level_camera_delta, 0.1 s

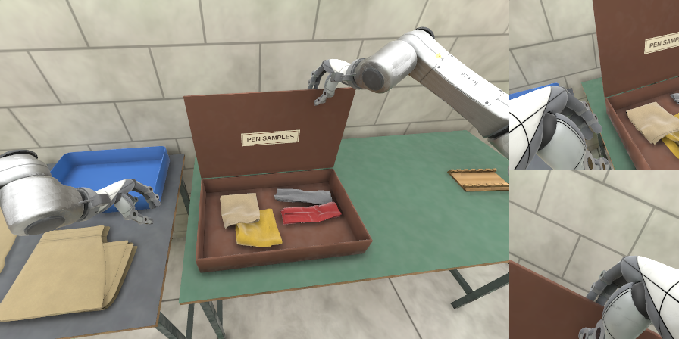R 183 299 643, -28 89 37, -10 -41 90, 36, tips 14 25 134, 26 77 136, 7 77 135, -11 44 71. L -267 478 346, 44 90 5, 12 0 -99, 35, tips 14 -25 134, 25 -76 135, 7 -76 135, -11 -44 72. Base. Camera 1511, 0 69 73, 100 0 0

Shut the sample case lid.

R501496484502500502499t500500500i500498499r501500500 L500500500t500500500i501500500r500500499 B500500500
